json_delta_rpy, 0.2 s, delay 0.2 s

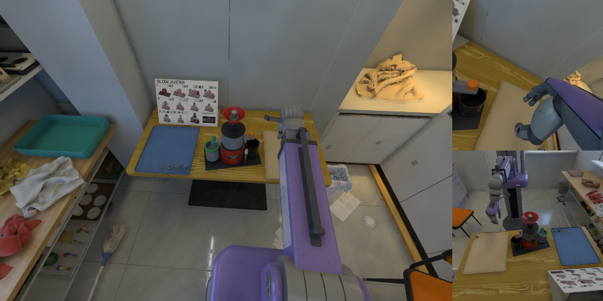R 668 -30 1014, 0 1 -100, 95 -30 0, 45, tips 15 18 122, 24 77 123, 6 78 123, -8 31 78, -18 32 70. Base. Head 5 52. Camera 31 177 1667, 61 5 -79, 9 -100 0

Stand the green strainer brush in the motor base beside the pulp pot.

{"arm": {"position": {"x": 0.1, "y": -0.1, "z": 0.8}}}
